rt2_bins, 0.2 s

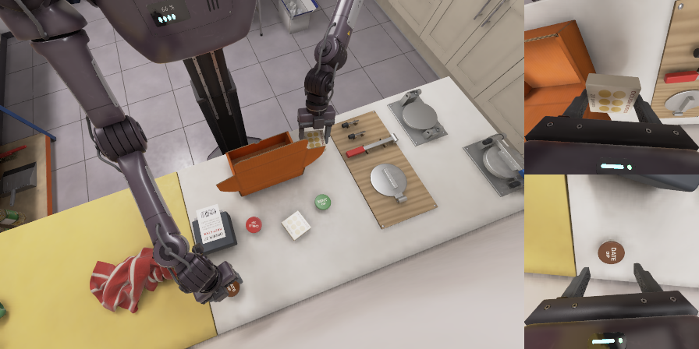R 608 -167 79, 30 8 -95, -26 97 0, 76. L 265 263 119, 41 -11 -91, 26 97 0, 74. Base. Camera 588 -7 847, -35 8 -93, 34 94 -5

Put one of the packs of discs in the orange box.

0 128 128 128 128 128 128 79 122 91 129 128 128 140 95 128 128 128
